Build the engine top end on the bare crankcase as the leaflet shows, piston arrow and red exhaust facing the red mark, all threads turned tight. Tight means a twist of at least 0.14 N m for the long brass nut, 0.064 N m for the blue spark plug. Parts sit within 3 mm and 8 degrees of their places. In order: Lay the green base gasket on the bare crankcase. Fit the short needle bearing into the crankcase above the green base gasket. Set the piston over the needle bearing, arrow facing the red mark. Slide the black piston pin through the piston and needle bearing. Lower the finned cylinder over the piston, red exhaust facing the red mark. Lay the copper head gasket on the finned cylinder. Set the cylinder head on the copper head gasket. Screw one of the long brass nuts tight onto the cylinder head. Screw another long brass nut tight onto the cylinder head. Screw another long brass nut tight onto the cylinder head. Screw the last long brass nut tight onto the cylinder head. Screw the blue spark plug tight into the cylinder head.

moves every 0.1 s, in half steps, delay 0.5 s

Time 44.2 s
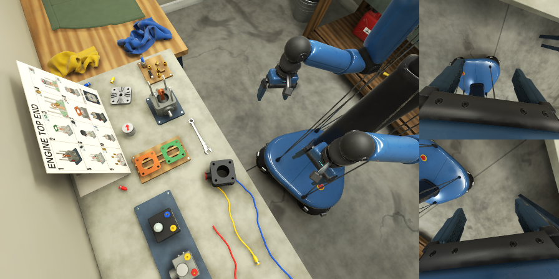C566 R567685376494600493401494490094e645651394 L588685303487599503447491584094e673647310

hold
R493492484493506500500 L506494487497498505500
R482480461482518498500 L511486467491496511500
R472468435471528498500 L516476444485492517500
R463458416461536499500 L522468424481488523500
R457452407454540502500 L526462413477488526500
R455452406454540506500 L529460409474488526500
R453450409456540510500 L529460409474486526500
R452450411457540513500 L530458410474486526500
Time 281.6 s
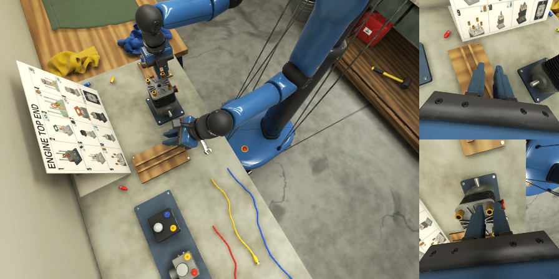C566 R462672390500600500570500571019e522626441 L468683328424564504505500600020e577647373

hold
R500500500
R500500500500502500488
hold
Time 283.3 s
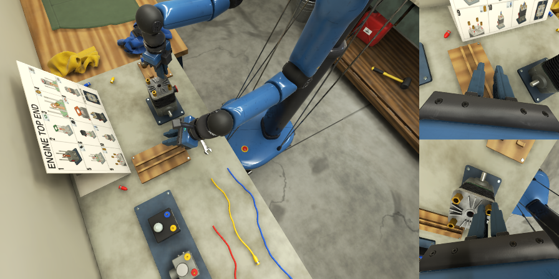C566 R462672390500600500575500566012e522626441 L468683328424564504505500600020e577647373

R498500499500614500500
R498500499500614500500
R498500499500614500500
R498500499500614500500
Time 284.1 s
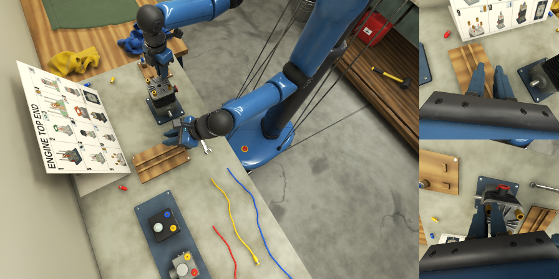C566 R462672390500600500561500421012e522626441 L468683328424564504505500600020e577647373

R497500501500614500500
R497500501500614500500
R497500501500614500500
R499500502500614500500
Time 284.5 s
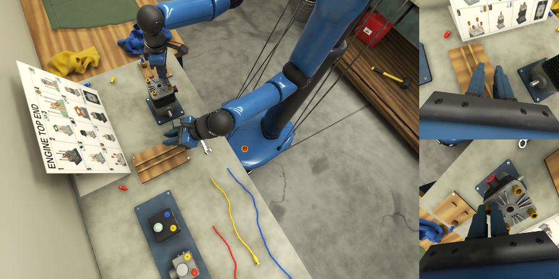C566 R463672390500600500468500405012e522626441 L468683328424564504505500600020e577647373

R499500502500616500500
R499500502500614500500
R499500502500614500500
R499500502500606500500
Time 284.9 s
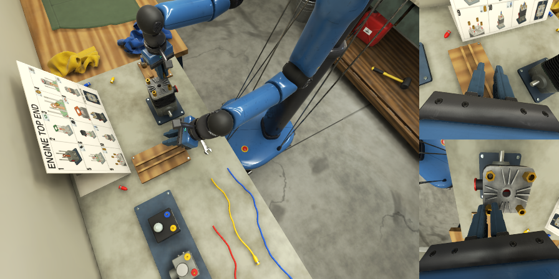C566 R462673390500600500412500453012e522626441 L468683328424564504505500600020e577647373

R499500502500566500500
R500500500500524500500
hold
hold
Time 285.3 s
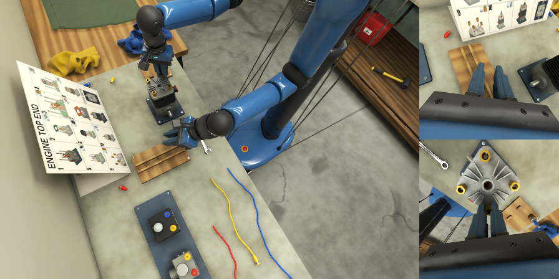C566 R462673390500600500407500537012e522626441 L468683328424564504505500600020e577647373

R499500502500500500510
R499500502500500500507
hold
hold
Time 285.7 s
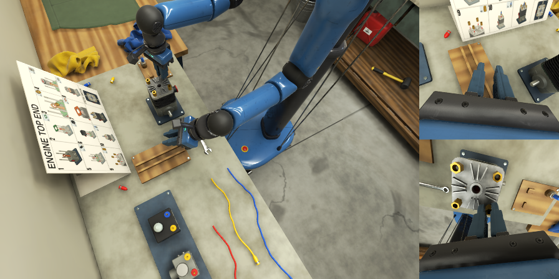C566 R462673390500600500423500563012e522626441 L468683328424564504505500600020e577647373

R500500500500490500500
R503498499500450500500
R503498499500408500500
R500500500500390500500
R500500500500388500500
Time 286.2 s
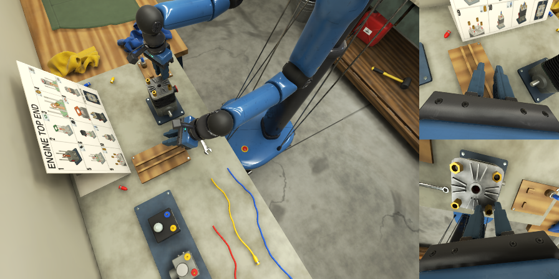C566 R462673390500600500422500563019e522626441 L468683328424564504505500600020e577647373

R500498500500386500500
R500500500500386500500
R500500500500386500500
R502500501500386500500
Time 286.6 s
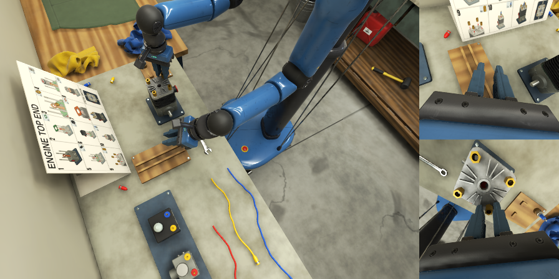C566 R462673390500600500400500510019e522626441 L468683328424564504505500600020e577647373

R500498500500386500500
R500498500500386500500
R500500500500386500500
R500500500500386500500
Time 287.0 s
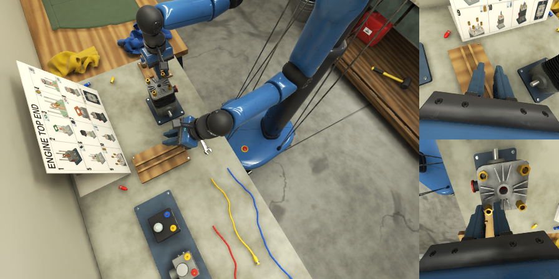C566 R462673390499600500436500423019e522626441 L468683328424564504505500600020e577647373

R500500500500386500500
R500498500500386500500
R502500501500386500500
R500500500500386500500
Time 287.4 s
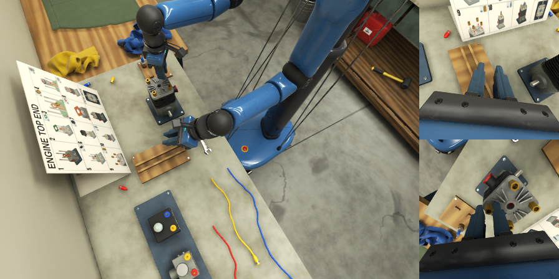C566 R462673390499600500518500402019e522626441 L468683328424564504505500600020e577647373

R500500500500384500500
R500498500500386500500
R502498501500386500500
R500500500500386500500
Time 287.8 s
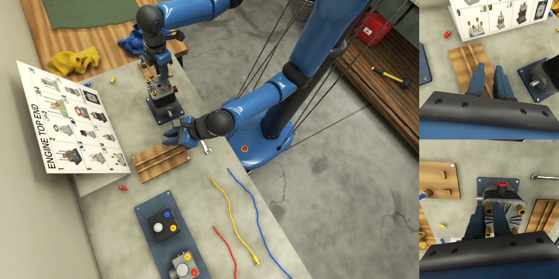C566 R462673390500600500587500450019e522626441 L468683328424564504505500600020e577647373

R500500500500386500500
R500500500500386500500
R502500501500386500500
R502500501499392502500
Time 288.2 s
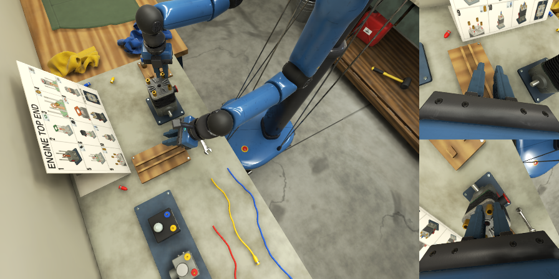C566 R462672390500600500594500535019e522626441 L468683328424564504505500600020e577647373

R500500500499434502500
R500498500500478500500
hold
hold
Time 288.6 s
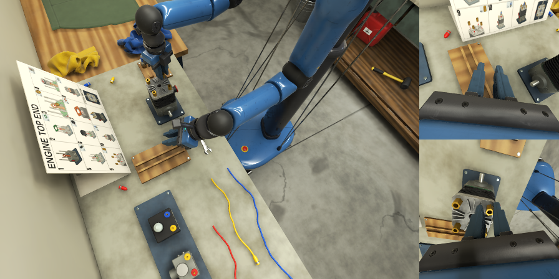C566 R462673390500600500534500594019e522626441 L468683328424564504505500600020e577647373

R500500500500500500488
hold
hold
hold
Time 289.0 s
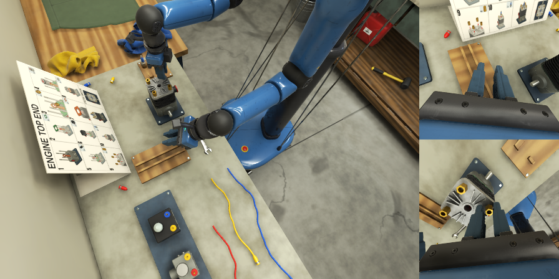C566 R462672390500600500516500599019e522626441 L468683328424564504505500600020e577647373

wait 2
R500500500500508500500
R500500500500548500500
R500500500500592500500
R501500498500610500500
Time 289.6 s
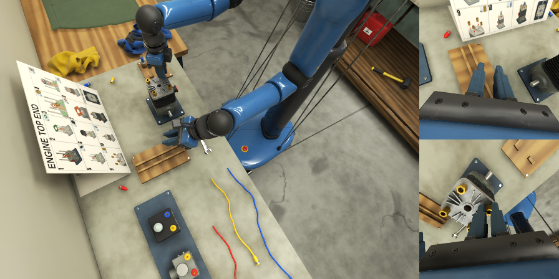C566 R462673390500600500515500599012e522626441 L468683328424564504505500600020e577647373

R501500498500614500500
R501500498500614500500
R501500498500614500500
R501500498500614500500
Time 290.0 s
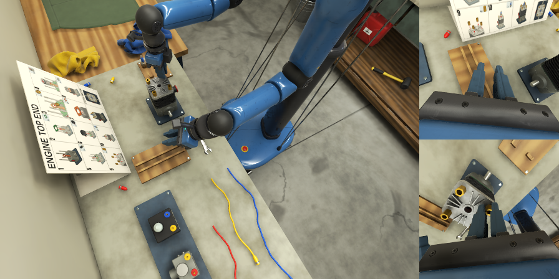C566 R462673390500600500550500587012e522626441 L468683328424564504505500600020e577647373

R499500497500614500500
R498500499500614500500
R498500499500614500500
R498500499500614500500
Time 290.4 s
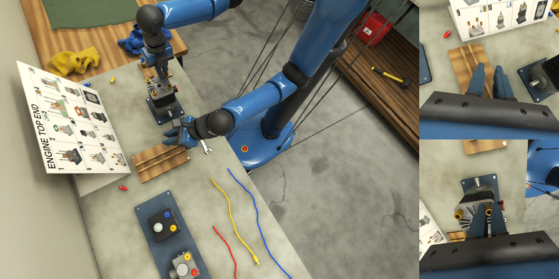C566 R462673390500600500598500518012e522626441 L468683328424564504505500600020e577647373

R498500499500614500500
R498500499500614500500
R498500499500614500500
R498500499500614500500
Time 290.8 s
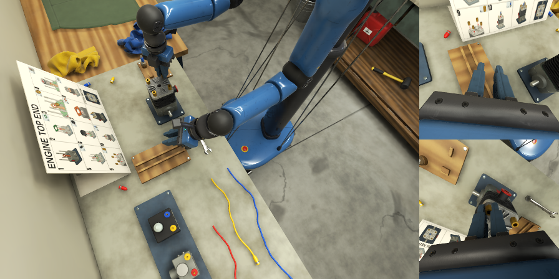C566 R463673390500600500584500445012e522626441 L468683328424564504505500600020e577647373

R497500501500614500500
R497500501500616500500
R497500501500616500500
R497500501500614500500
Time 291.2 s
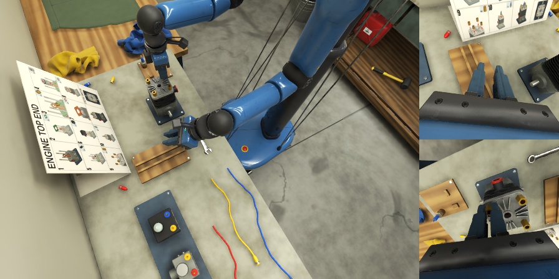C566 R463673390500600500501500400012e522626441 L468683328424564504505500600020e577647373

R497500501500614500500
R499500502500614500500
R499500502500614500500
R499500502500614500500
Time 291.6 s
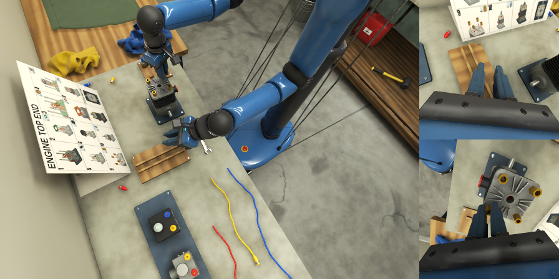C566 R463673390500600500431500427012e522626441 L468683328424564504505500600020e577647373

R499500502500606500500
R499500502500566500500
R499500502500524500500
hold
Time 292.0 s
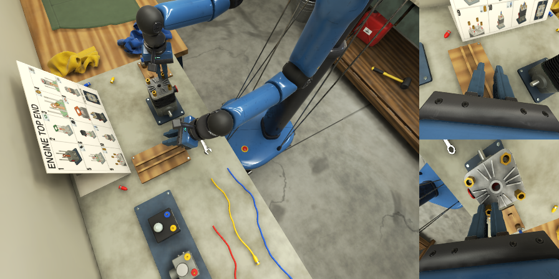C566 R462673389500600500400500506012e522626441 L468683328424564504505500600020e577647373

hold
R501500503500500500510
R501500503500500500507
hold
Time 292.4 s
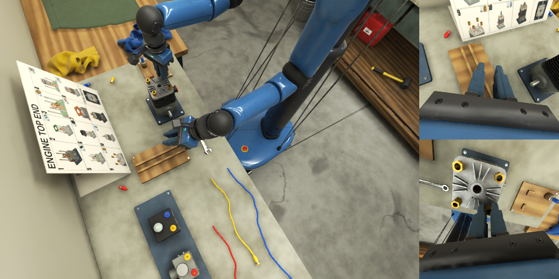C566 R462673389500600500422500563012e522626441 L468683328424564504505500600020e577647373

hold
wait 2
R501498498500490500500
R501498498500450500500
R501500498500408500500
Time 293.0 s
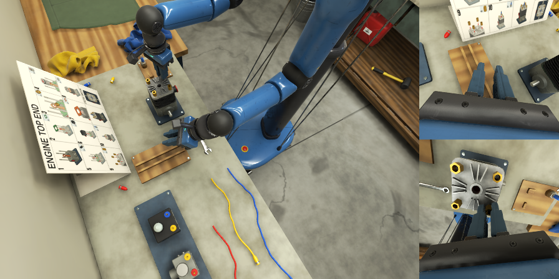C566 R462673390500600500423500563019e522626441 L468683328424564504505500600020e577647373

R500500500500390500500
R500500500500386500500
R500500500500386500500
R500500500500386500500
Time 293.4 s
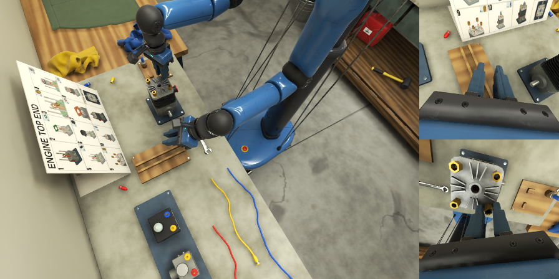C566 R462673390500600500418500557019e522626441 L468683328424564504505500600020e577647373

R500498500500386500500
R500498500500386500500
R500500500500386500500
R502500501498386499500
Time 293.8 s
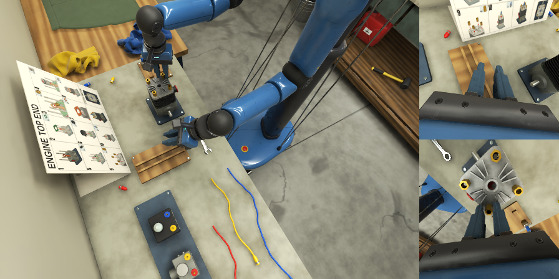C566 R462673390500600500403500477019e522626441 L468683328424564504505500600020e577647373

R502500501498386499500
R500500500500386500500
R500500500500386500500
R500498500500386500500
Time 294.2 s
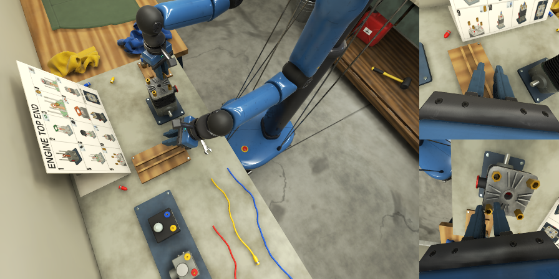C566 R462673390500600500454500411019e522626441 L468683328424564504505500600020e577647373

R500498500500386500500
R500498500499386502500
R500500500499386502500
R502500501500386500500
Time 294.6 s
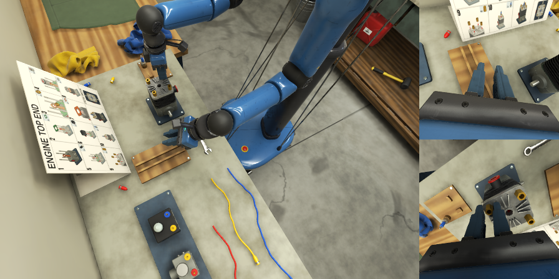C566 R462673390500600500549500413019e522626441 L468683328424564504505500600020e577647373

R500500500500386500500
R500500500500386500500
R500500500500386500500
R500498500500386500500
